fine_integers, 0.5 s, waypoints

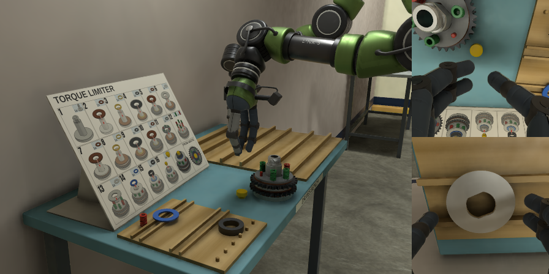R 583 -302 56, 0 0 -100, -3 100 0, 95, tips 0 -57 145, 12 56 147, -12 56 147. L 341 243 129, 0 -1 -100, 4 100 -1, 15, tips 0 17 146, 12 -15 147, -12 -16 147. Base. Camera 14 1018 392, 46 -85 -28, -88 -47 0
58320,-30202,5644,-455,31406,75,9522,0,-5654,14516,1152,5570,14662,-1152,5587,14665,34060,24253,12940,-597,-31367,167,1517,0,1693,14583,1152,-1502,14675,-1152,-1565,14703,0,0,0

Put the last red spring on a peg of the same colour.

58334,-30172,5636,-455,31412,58,9519,0,-5737,14507,1152,5536,14666,-1151,5630,14672,41018,38369,9053,11845,-29068,29,1473,0,1686,14588,1152,-1513,14670,-1151,-1555,14707,1,-3,-1
